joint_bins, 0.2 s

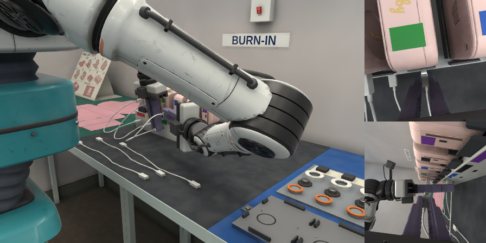R joints 50 40 -90 93 -152 -25 -64, 479 47 126, 32 95 1, 0 1 -100, 12. L joints 91 33 -112 90 -98 63 -121, 534 170 46, 17 0 -99, -2 -100 0, 15. Torso joints 387. Base. Camera -84 -599 349, 67 69 -28, 72 -70 0

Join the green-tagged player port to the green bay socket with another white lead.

128 128 128 128 128 128 128 0 127 125 129 122 130 128 124 0 128 128 128 128
